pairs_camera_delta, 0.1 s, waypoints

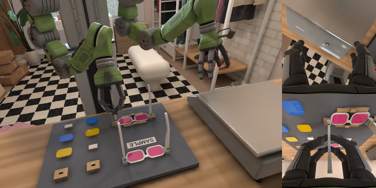R -94 57 592, 17 98 12, 96 -19 20, 0, tips 19 -7 145, 18 8 146, -18 4 145, -18 -5 145. L 298 -98 678, 30 91 30, -72 42 -56, 126, tips 18 74 147, 18 -74 147, -18 -74 147, -18 74 147. Base. Camera 469, -4 -84 -55

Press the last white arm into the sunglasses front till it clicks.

R: position x=+0 y=+4 z=+2 thumb thumb_x=-1 thumb_y=+29 thumb_z=-20 index index_x=+0 index_y=-41 index_z=-31 middle middle_x=+0 middle_y=-40 middle_z=-34 ring ring_x=+0 ring_y=+39 ring_z=-32 | L: position x=+0 y=+1 z=+0 rotation rx=+0.4 ry=+0.2 rz=+0.7 | base forward=+0 left=+0 turn_left=+0.0
